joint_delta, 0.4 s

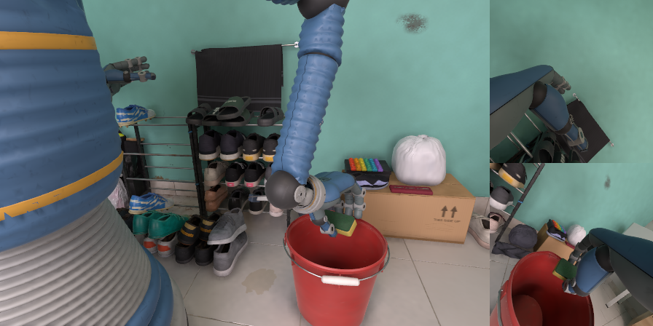R joints 75 45 0 107 -14 92 -5, 365 -669 314, 30 -33 -89, 82 -39 42, 47, tips 26 34 198, 37 107 200, 7 106 199, -22 107 194. L joints 80 33 48 115 -52 92 30, 657 56 743, 59 -79 13, -75 -61 -28, 154, tips 26 17 196, 37 -167 199, 7 -168 200, -22 -169 194. Torso joints 6. Camera -374 -609 771, 90 25 -36, 25 -97 -6

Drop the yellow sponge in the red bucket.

R425478547423523482514485t501504499i500499500m500499500r500500500 L499500500499499501501500
